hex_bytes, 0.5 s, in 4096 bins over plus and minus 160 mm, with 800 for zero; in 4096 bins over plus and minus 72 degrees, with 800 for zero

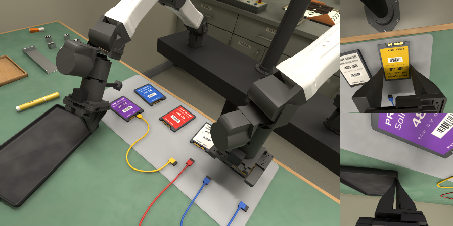R -172 460 392, -23 83 -52, 91 0 -41, 2. L 239 464 320, 1 100 1, 73 0 -69, 69. Camera 477, 7 69 72, 100 -10 0

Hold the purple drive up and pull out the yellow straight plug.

9248046E07CB8237BDFFF8647E37A87FA80FA70368
